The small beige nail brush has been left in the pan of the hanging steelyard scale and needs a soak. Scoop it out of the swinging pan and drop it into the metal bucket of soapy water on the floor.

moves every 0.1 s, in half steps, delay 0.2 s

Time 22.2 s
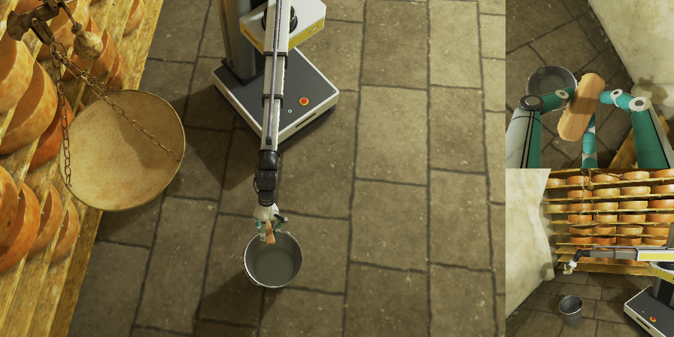C567 R493927365495582443405479478038t500466647i521514645m481511645e498877425

R500546500e499542497
R500552500e501544496
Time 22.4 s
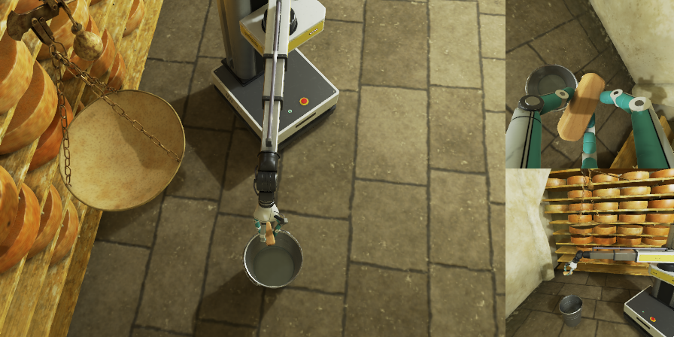C567 R493931365495582443405479478038t500466647i521514645m481511645e498881425

R500556500e500544493
R500556500e501544496
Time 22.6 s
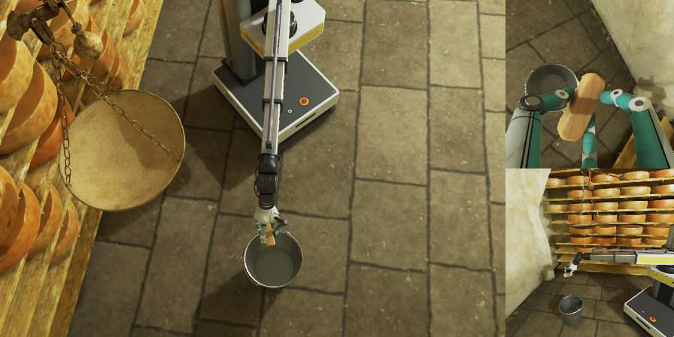C567 R493937365495582444405480478038t500466647i521514645m481511645e498886425

R500554500e499544497
R500550500e500544500
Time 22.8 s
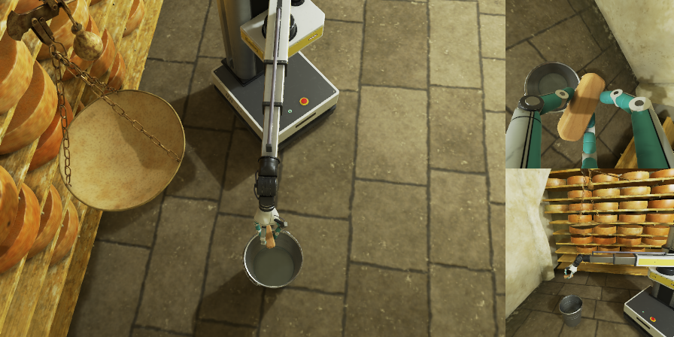C567 R493942365496583444405480478038t500466647i521514645m481511645e498891424

R500552500e500544500
R500552500e500544500
